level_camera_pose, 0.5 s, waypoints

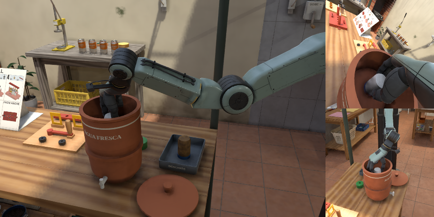R -184 453 825, -1 100 0, -43 0 90, 44, tips 19 23 149, 30 87 150, 8 87 150, -14 52 67. Camera 681, -1 45 89, 100 1 0
R454613456499600500457500590044t500500500i500500500m500500500r500500500

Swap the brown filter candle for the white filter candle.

R454613456500600500488500599044t500499500i500501500m500501500r499499500
